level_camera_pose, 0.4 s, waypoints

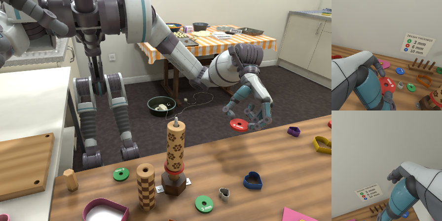R -199 72 323, 77 63 -11, -11 -4 -99, 119, tips 21 -14 152, 30 130 154, 6 130 155. L 230 378 521, -51 75 -42, -63 1 78, 30, tips 25 -24 134, 24 -92 136, 9 -56 79. Camera 539, 0 54 84, 100 -1 0
R450518331577563489489496401119t500500500i500500500m500500500 L558595380449575458437501578030t500500500i500500500m500500500

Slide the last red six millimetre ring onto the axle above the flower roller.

L535573362434574487481500598014t500486495i502514495
